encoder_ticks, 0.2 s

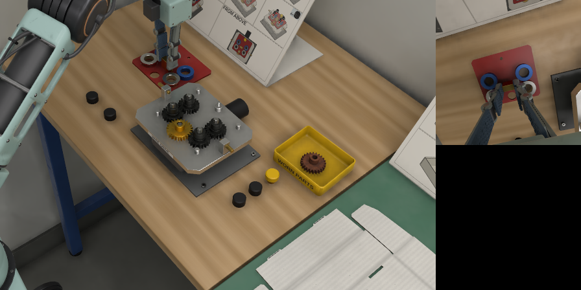R joints -21 51 17 61 -13 69 30, 586 316 42, 0 1 -100, 11 -99 -1, 25. Torso joints 284. Base. Camera 56 -583 939, 40 52 -75, 83 -56 6
1813,2628,2243,2740,1895,2838,2388,25,284,0,0,2048

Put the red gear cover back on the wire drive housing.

1813,2622,2244,2738,1897,2846,2387,14,284,0,0,2048
